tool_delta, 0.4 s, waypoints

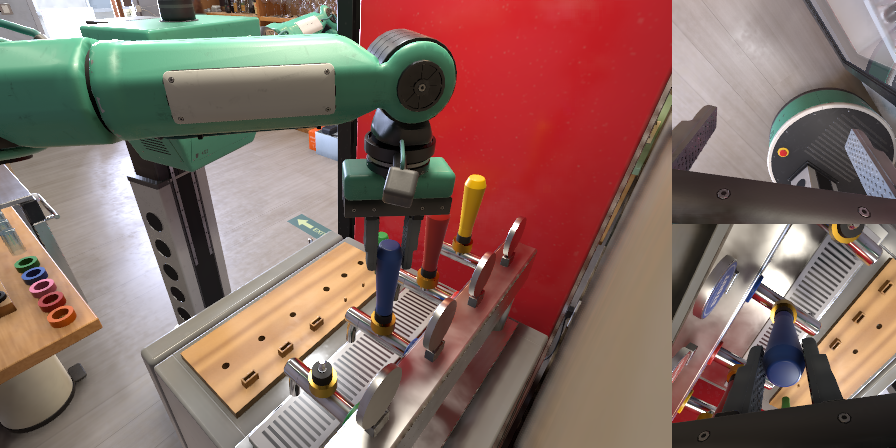R 62 280 354, 0 100 0, -100 0 -5, 31. L 54 599 1248, 0 100 -1, 2 -1 -100, 110. Base. Camera 1431, 0 55 84, 100 1 0

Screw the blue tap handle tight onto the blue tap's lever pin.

R500500503499501600469 L500500500 B500500500
